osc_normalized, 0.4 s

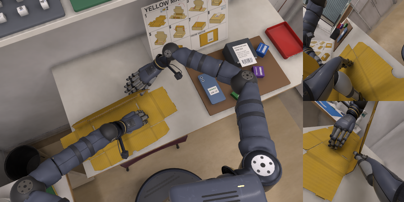R 591 -138 896, 0 8 -100, 2 100 8, 30, tips 56 104 75, 25 144 97, 4 153 102, -18 145 98, -40 123 85. L 455 6 874, 22 -4 -97, 3 100 -3, 96, tips 16 16 122, 21 -103 125, 4 -107 125, -13 -107 122, -28 -104 102. Base. Camera 173 81 1945, 31 -18 -94, -49 -87 0

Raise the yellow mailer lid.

[-0.252, 0.009, -0.195, -0.024, 0.002, 0.129, 0.38, 0.000, 0.000, 0.000, 0.016, 0.005, -0.016, 0.000, 0.000, 0.000, 0.000, 0.000, 0.000, 0.000, 0.000, 0.000, 0.000, 0.000, 0.000, 0.000, 0.000, 0.000, -0.88, 0.000, 0.000, 0.000, 0.000, 0.000, 0.000, 0.000, 0.000, 0.000, 0.000, 0.000, 0.000, 0.000, 0.000, 0.000, 0.000, 0.000, 0.000]
